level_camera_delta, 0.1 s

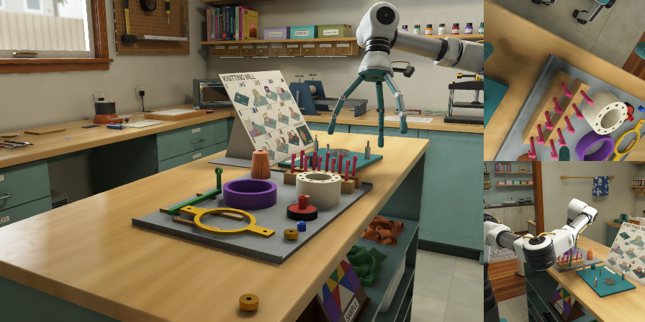R 309 182 1050, -12 92 -37, -50 -38 -78, 175, tips 0 -96 200, 83 48 200, -83 48 200. Camera 311, 0 23 97, 100 1 0

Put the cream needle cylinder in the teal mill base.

R453500462506493496500
